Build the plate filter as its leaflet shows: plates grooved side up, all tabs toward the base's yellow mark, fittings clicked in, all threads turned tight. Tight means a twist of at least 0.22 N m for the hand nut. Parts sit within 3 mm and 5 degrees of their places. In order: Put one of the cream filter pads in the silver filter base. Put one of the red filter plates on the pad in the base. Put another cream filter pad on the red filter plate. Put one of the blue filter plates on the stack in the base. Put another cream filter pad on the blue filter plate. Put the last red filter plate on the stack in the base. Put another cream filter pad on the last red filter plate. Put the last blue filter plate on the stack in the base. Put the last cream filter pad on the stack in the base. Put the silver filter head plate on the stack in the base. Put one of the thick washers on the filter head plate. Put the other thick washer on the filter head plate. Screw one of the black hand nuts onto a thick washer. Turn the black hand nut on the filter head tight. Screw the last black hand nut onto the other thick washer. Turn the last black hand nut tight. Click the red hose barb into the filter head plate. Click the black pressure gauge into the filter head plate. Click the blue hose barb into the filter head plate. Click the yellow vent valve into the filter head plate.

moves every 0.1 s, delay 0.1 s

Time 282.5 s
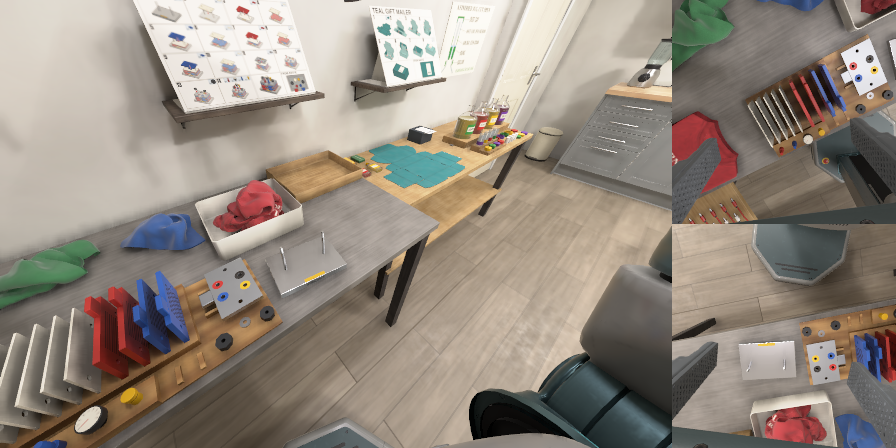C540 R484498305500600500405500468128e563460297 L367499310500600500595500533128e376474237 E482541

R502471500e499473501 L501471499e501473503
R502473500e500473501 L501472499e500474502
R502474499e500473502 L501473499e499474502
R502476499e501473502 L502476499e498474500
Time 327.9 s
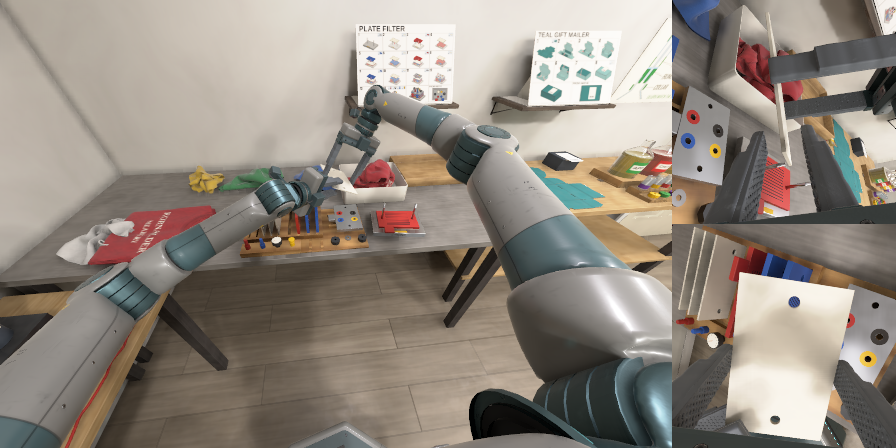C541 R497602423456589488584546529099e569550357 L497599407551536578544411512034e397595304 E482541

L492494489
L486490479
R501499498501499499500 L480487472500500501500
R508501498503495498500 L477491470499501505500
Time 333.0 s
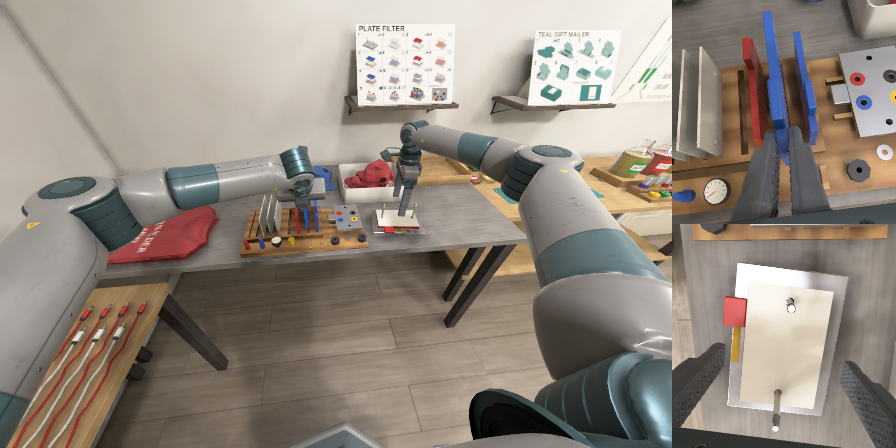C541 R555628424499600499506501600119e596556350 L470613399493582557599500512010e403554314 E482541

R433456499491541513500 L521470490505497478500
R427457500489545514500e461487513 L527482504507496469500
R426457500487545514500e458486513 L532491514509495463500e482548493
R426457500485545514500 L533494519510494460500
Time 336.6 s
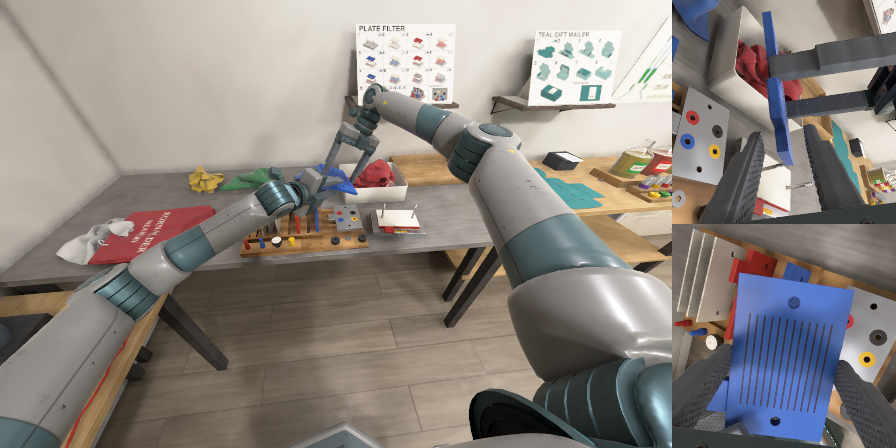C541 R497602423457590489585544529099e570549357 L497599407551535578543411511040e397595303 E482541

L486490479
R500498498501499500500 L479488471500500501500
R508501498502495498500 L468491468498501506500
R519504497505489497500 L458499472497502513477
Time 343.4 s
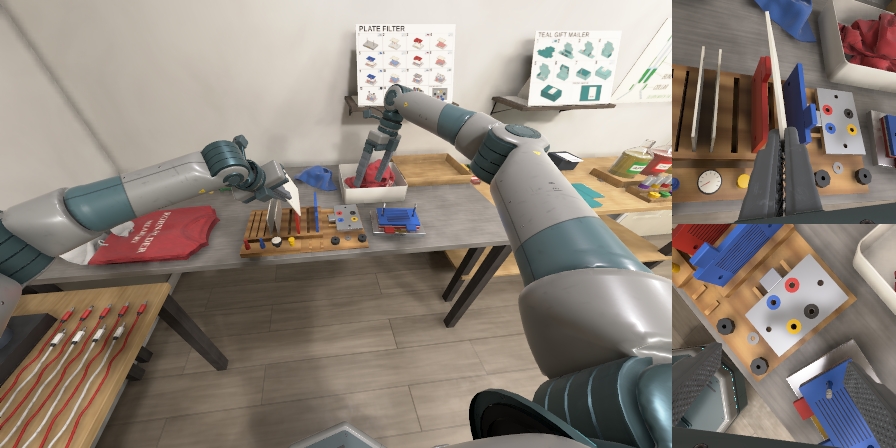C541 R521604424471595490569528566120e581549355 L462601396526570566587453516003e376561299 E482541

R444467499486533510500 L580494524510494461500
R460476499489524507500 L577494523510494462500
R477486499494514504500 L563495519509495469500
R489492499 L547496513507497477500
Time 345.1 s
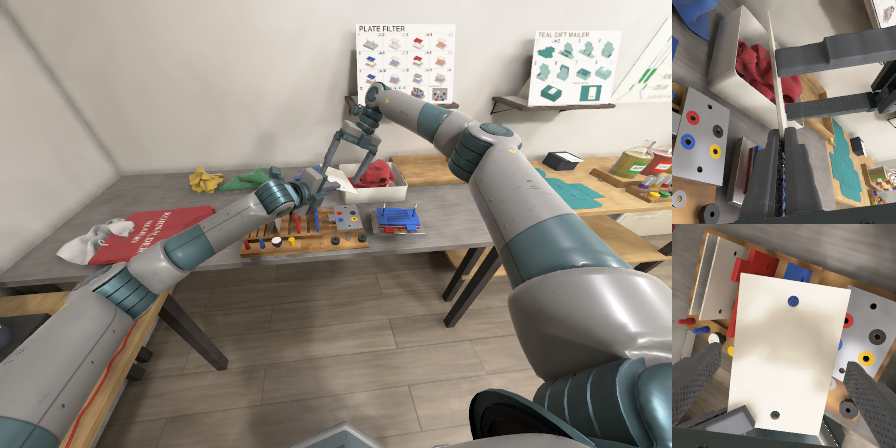C541 R498601424456589488584545530120e570549357 L497599407552535578544411511003e397594304 E482541

R498502497
hold
R500500498500500500460
R500499498500500500460
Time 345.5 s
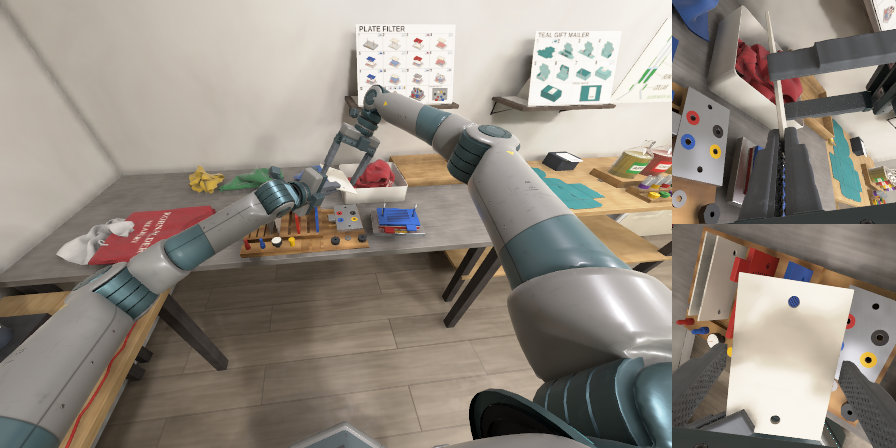C541 R497602423456589488584545529099e569550357 L497599407552535578544411511003e397594304 E482541

R500499498500500500490
R499498498500500500490
R499499498500500500490 L499499498500500500531
hold
hold
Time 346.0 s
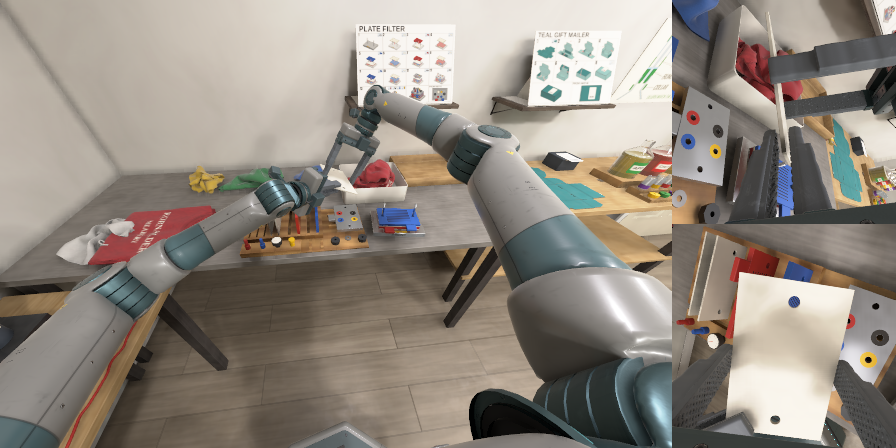C541 R497602423456589488584546529099e569550357 L497599407552535578544411511027e397594304 E482541

hold
R500498498 L499498498
L497496494
L493494489
L487490479
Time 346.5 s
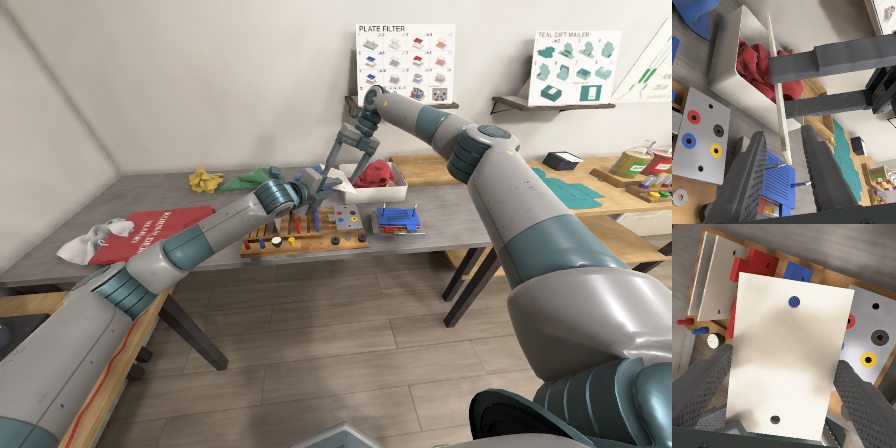C541 R497603423456589488584546529099e569550357 L496599407552535578544411511034e396594304 E482541

R500499498501499500500 L480488471500500501500
R508501498503495499500 L475491469499501505500
R519505498506489497500 L471498474497502512489
R539511497510479493500 L470512484495503521500
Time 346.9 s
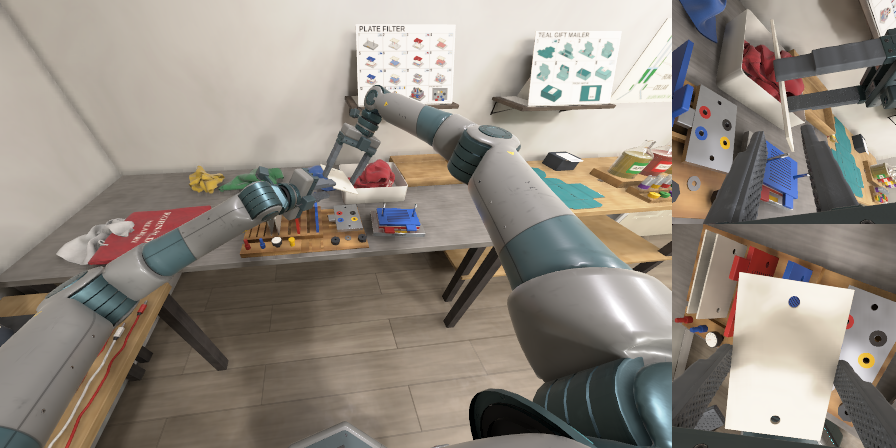C541 R498603423457589488583545532099e570550357 L490596399551537578547412512034e390594300 E482541

R557516498514469490500 L468525494493505530500
R572520498517461488500 L466534501491505537500
R578521498518456487500 L464538504490506540500
R581522498516454486500 L463538504490506541500
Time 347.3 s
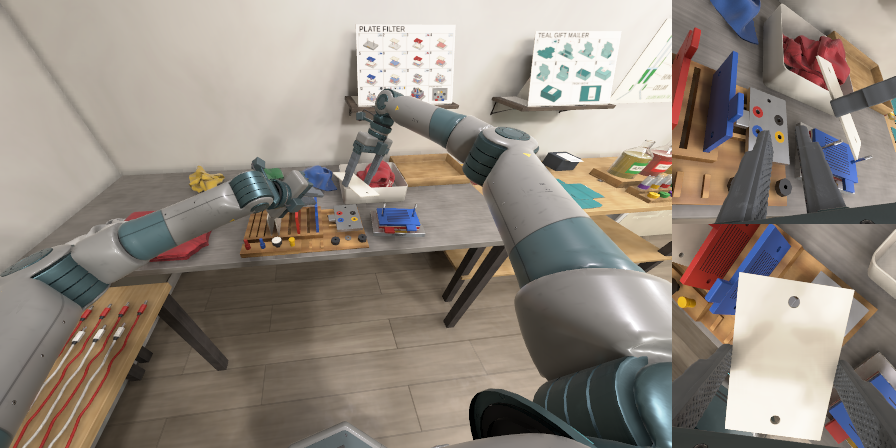C541 R516608424470595491570529565099e577550356 L480604397539558572573433515023e384580301 E482541

R581522498514453485500 L463537504490506541500
R579522498511454485500 L463535504490505540500
R574522498509456485500 L464532505490505538500
R560524498507465488500 L470526504492504531500
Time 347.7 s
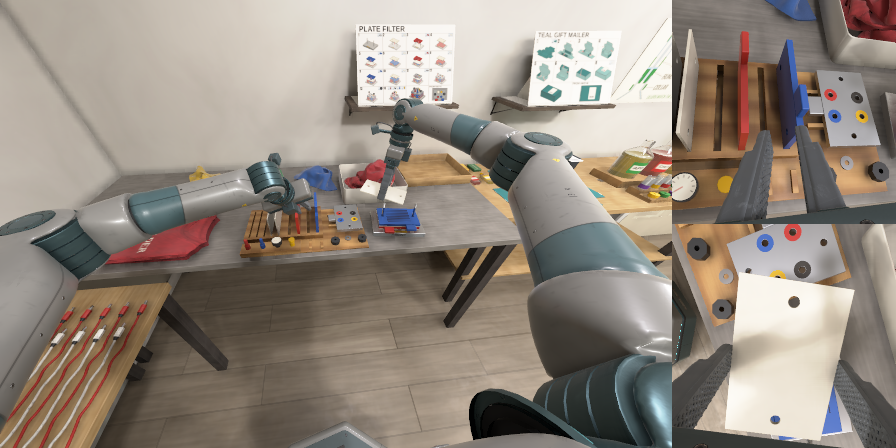C541 R543616424489599496530507595099e590551352 L468617399512577563595473514023e389566307 E482541

R543524498505475491500 L478517502494503523500
R523522498503486494500 L487509500497501513500
R510516499502493497500 L493503499
R502509499
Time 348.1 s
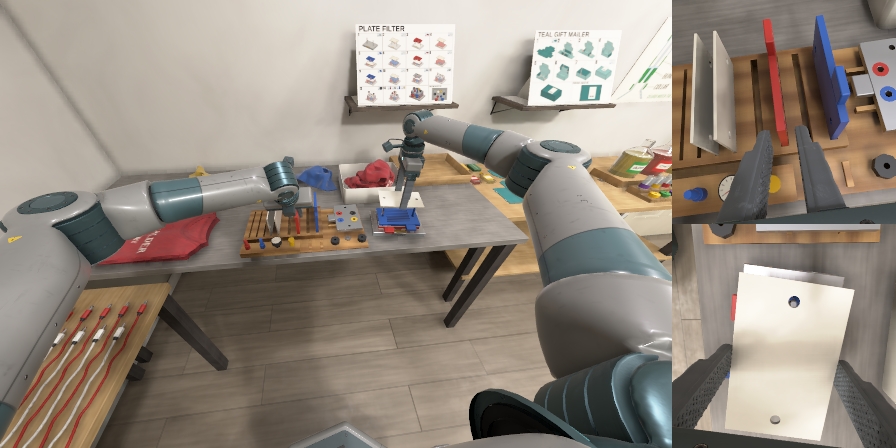C541 R556624424499600499503501600099e597554349 L461623400494582557599499512023e396560311 E482541

L499499499500500501500
hold
hold
hold
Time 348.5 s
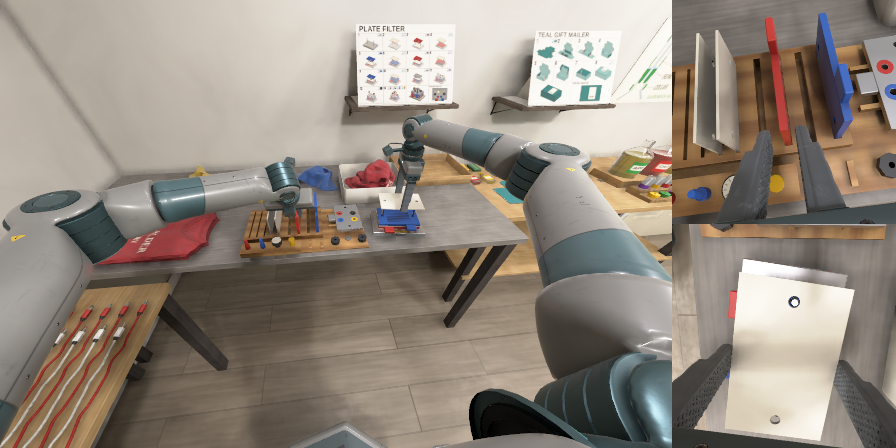C541 R557626424500600500501500600099e598555349 L461623400493582557599500512023e397559311 E482541

hold
hold
hold
R499498499 L499499498
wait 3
R500500499 L499505503
R501503499 L498512508
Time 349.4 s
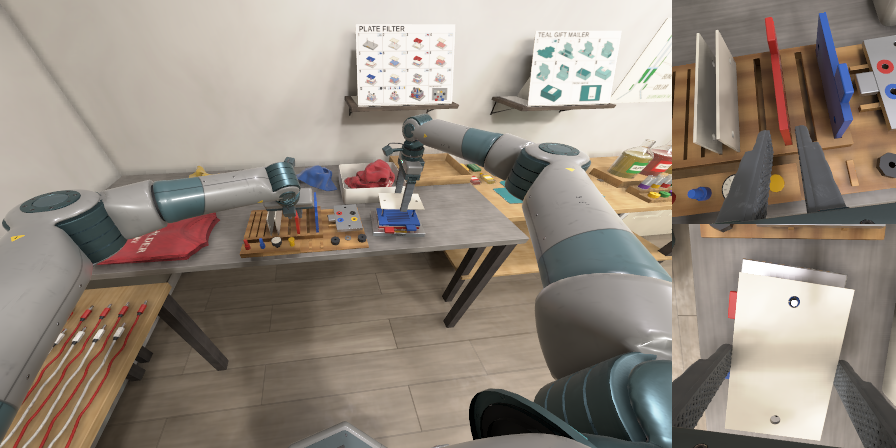C541 R557626424500600500501500600099e598555349 L461623400493582557599500512023e397559311 E482541

R501507499 L497521513
R501512499 L497525516
R500520499500500499500e493507504 L497525516
R499527499 L498521514
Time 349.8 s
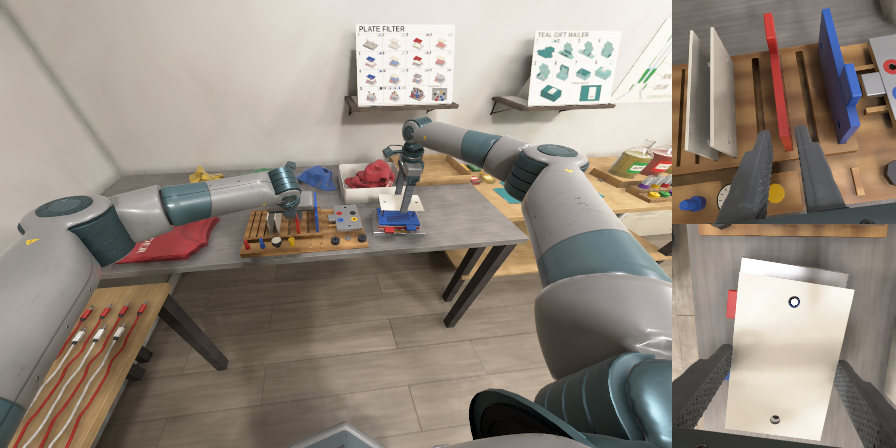C541 R557628424500600500501500600099e598556349 L460628403493582557599500512023e399563312 E482541

R499533498 L499515510
R500533499500500500500 L498509506501500500496
R500526498
R500516499 L499501500
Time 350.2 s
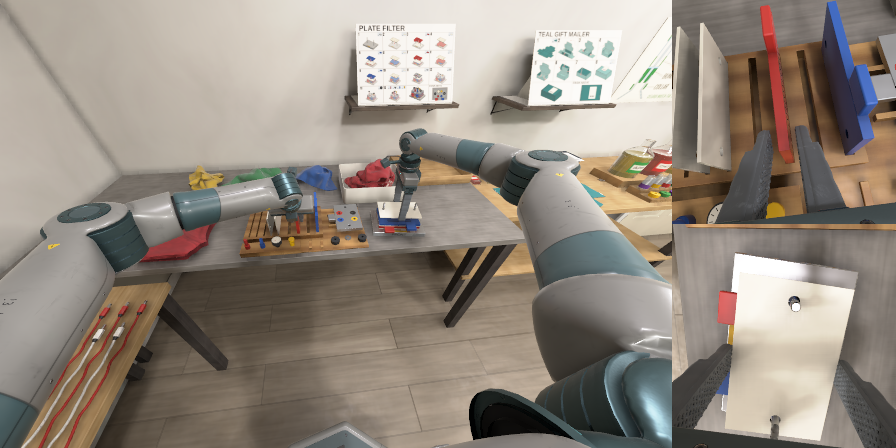C541 R557638424501600500501500600099e597559349 L460634408493582557599500512019e402566313 E482541

R499507498
hold
hold
L500499499500500499481
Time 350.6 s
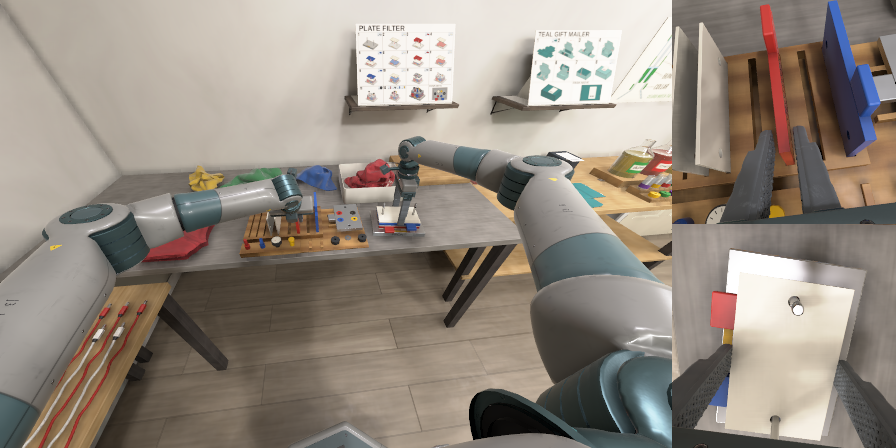C541 R557642424500600500501500600099e596562349 L460635408493582557599500512019e401567313 E482541

hold
hold
L499499499500500500500
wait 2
R500499499500500500515 L499495499
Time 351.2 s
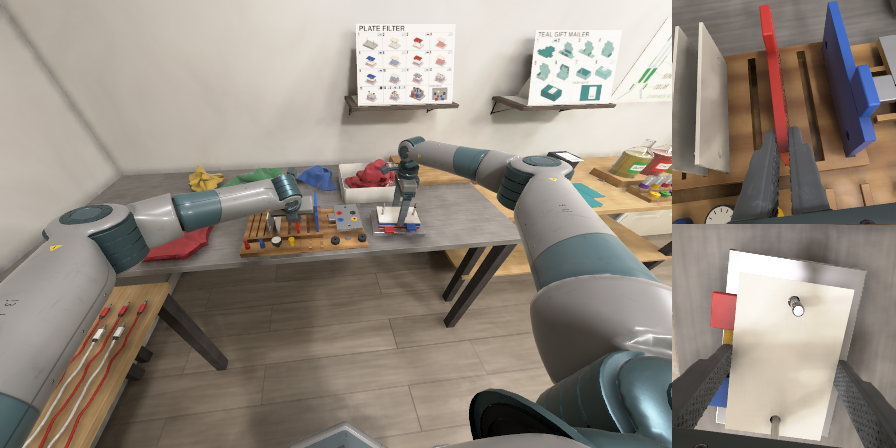C541 R557642424500600500501500600099e596562349 L460635408493582557599500512010e401567313 E482541

R500498499 L499490498
R499492499 L500480496
R499483498 L501469492
R499467498 L501457483
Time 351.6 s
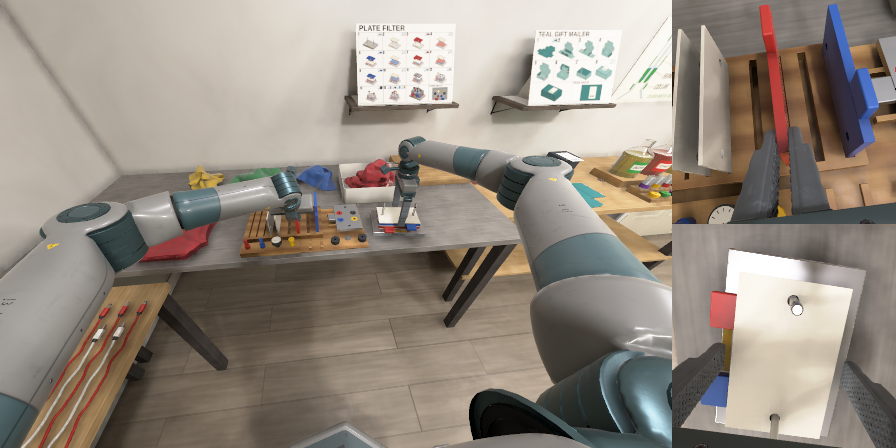C541 R557642424500600499501501600114e596562349 L460633408493582557599500512010e401565312 E482541

R497453498500502500506 L502449472
R487445498499508503500 L503441464
R474445498497516505500 L506440460500500499500
R457450498494527509500 L510445465501499494500
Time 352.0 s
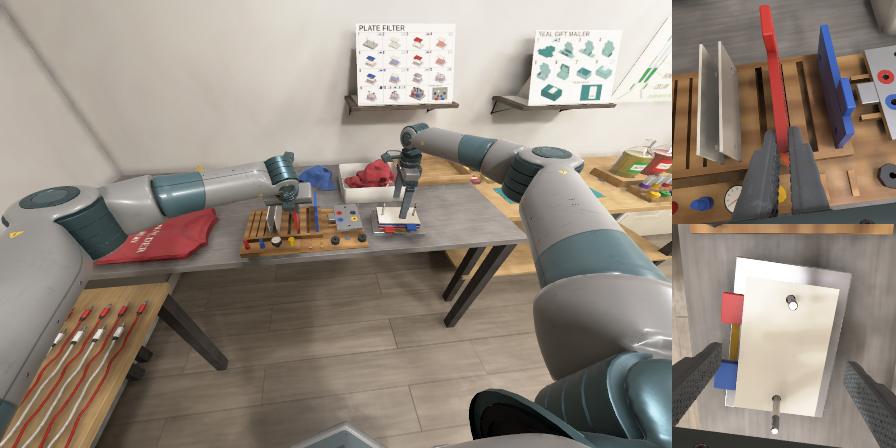C541 R556630424499600500504500600120e597556349 L461618401493582557599500512010e397556311 E482541

R442454499492535512500 L517455475503498488500
R432457500491541514500 L527470491505497478500
R428458500489544514500 L537483505507496470500
R428459500487544513500 L543491515509495463500e491549496
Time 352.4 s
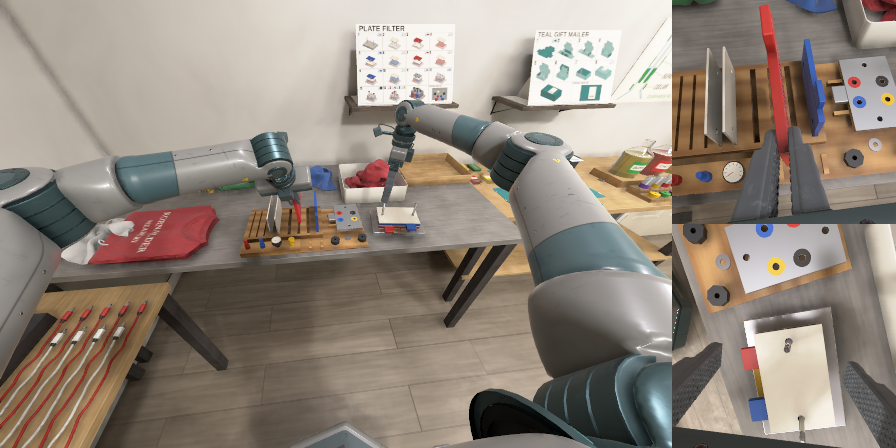C541 R540615424487599494537510592120e589551352 L466603393501581559598488514010e392550309 E482541

R428459500484544513500 L545494520510494460500
R429459500483542513500 L545494521511494459500
R433461499483540512500 L544494521511494459500
R446468499486532510500 L543494521511494460500
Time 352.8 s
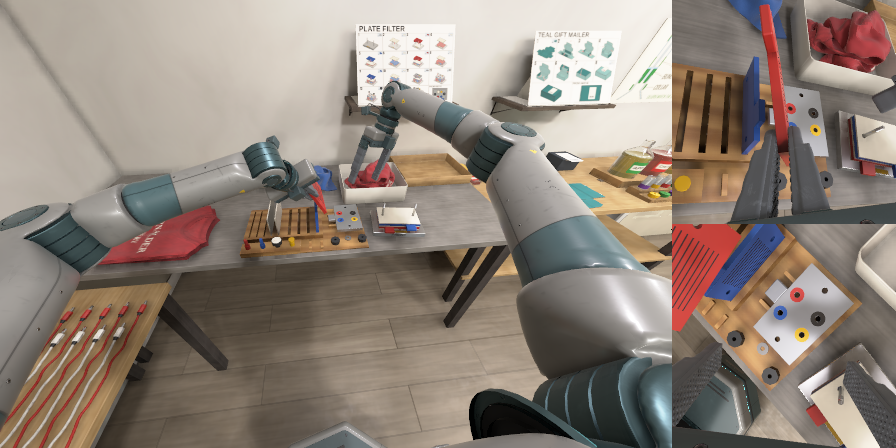C541 R517602425469594489573531560120e577548356 L480601399529568567584448516010e390566307 E482541

R461476499490523507500 L540494520510494462500
R478486499494513504500 L533494516508496468500
L523495511506497477500
R496496498 L513496505504498486500
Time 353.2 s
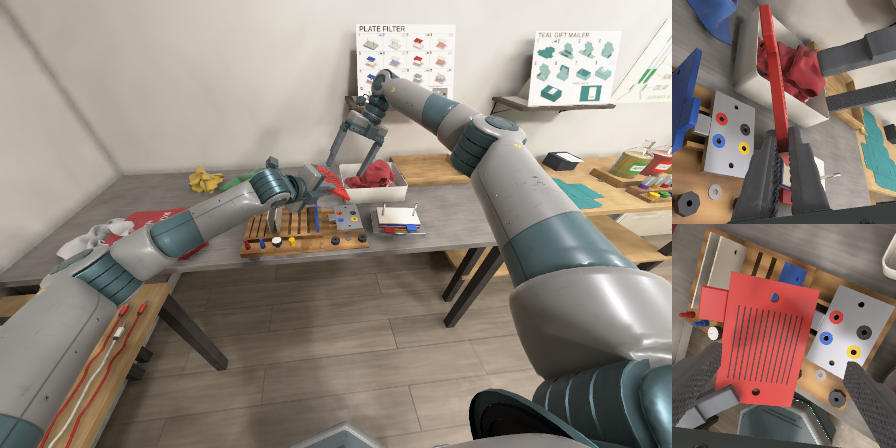C541 R502594425457589488584545531120e570546357 L493600406548544576554417514010e394587305 E482541

hold
R499498497
hold
L499499499501500500500
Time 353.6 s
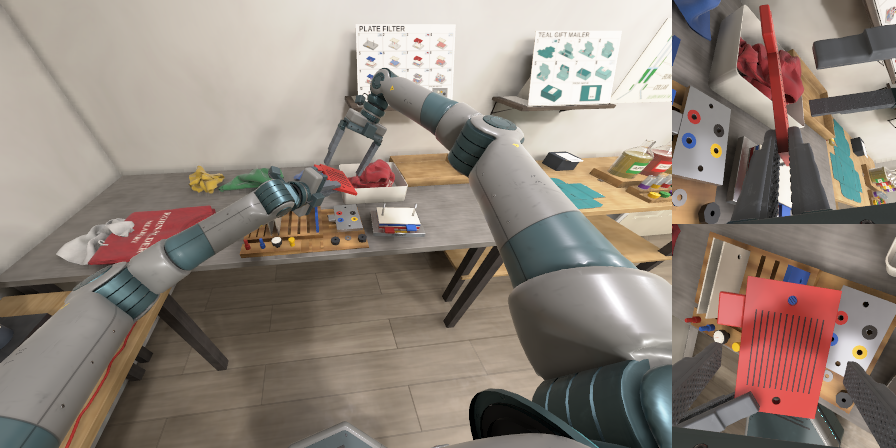C541 R501593425456589488584545529120e569546357 L497599407551536578544411512010e397594304 E482541

hold
hold
hold
hold
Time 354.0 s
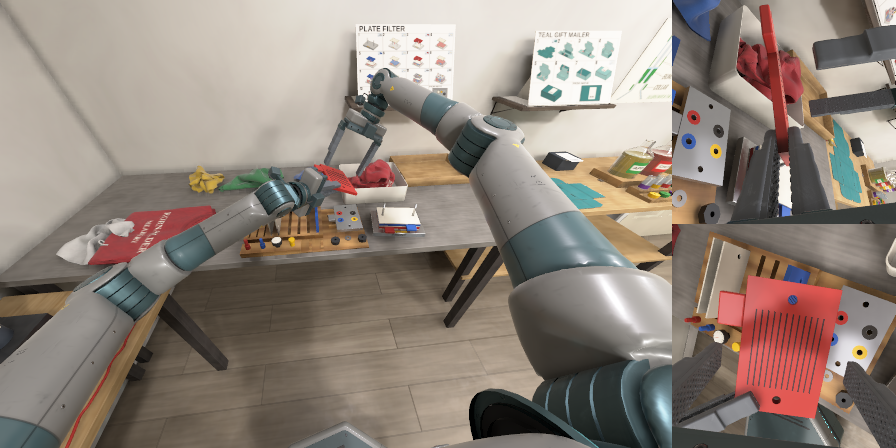C541 R501593425456589488584545529120e569546357 L497599408551535578544411512010e397595304 E482541

R500499497
hold
hold
hold
R496505497500501500500
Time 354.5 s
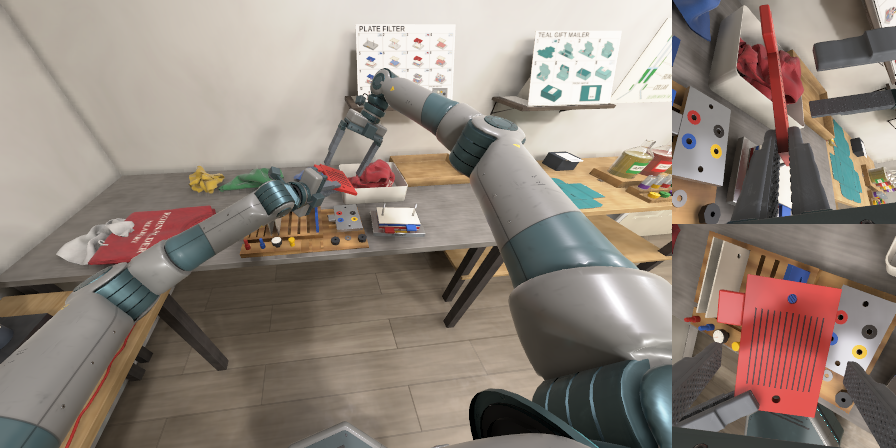C541 R501593425456589488584545529120e569546357 L497599408551535578544411512010e397595304 E482541

R493511496
R489519496
R487523495499500500500
R488520496
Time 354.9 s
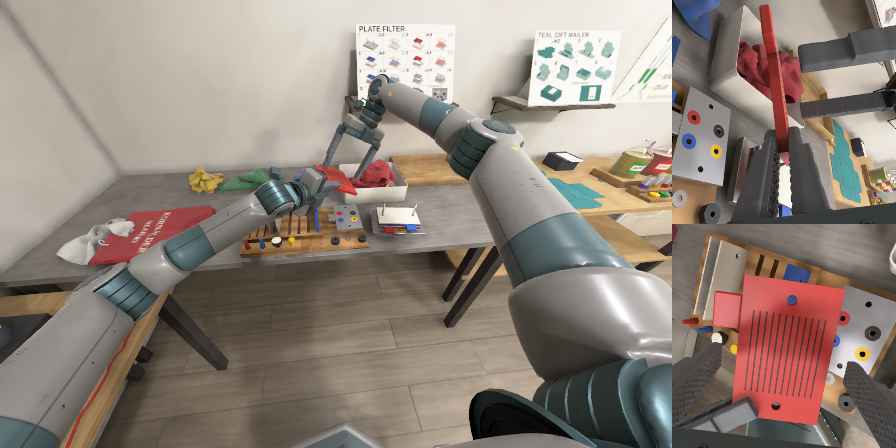C541 R499597424456589488584545528120e570547357 L496599408551535578544411512010e397595304 E482541

R492514496499500500490
hold
hold
L500498498
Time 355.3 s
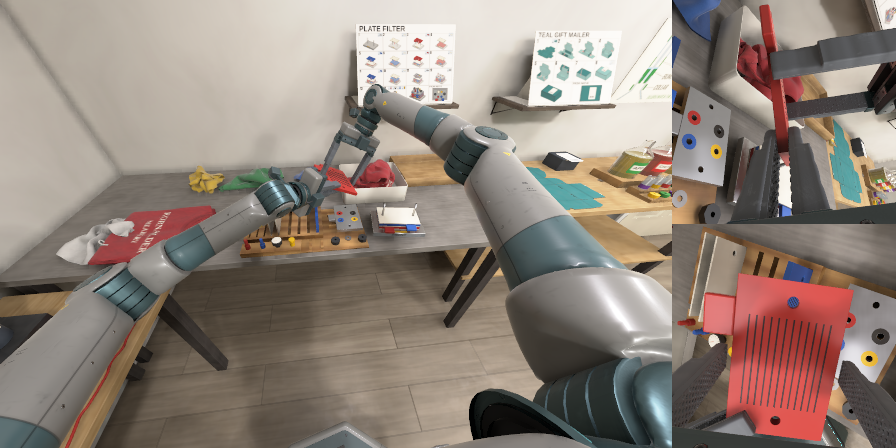C541 R497602424456589487584546528110e568551357 L497599408551535578544411512010e397595303 E482541

R499499498501500499460
R499499498501500499460
R499499498501500500490
R499499498500500500490
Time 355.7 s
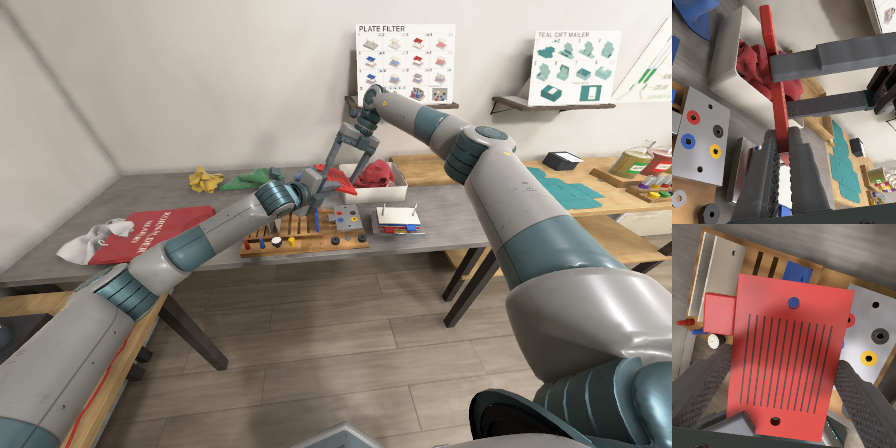C541 R497602424456589487585545528099e568551357 L497599407551535578543411511010e397595303 E482541

R499499498500500500490 L500498498500500500530
hold
hold
hold
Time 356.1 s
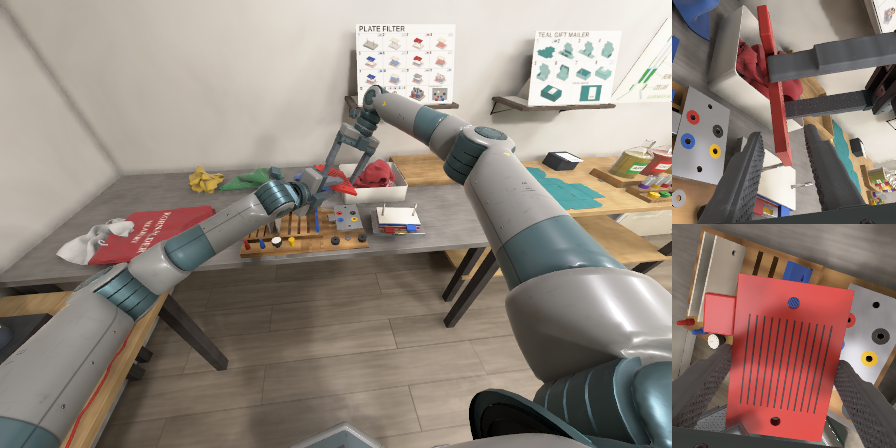C541 R497603424456589487585545528099e568551357 L497599407551535578543411512040e397595304 E482541

R500497498 L499499498
L496497494
L493494489
L486490479
R501499498501499500500 L479487471500500501500
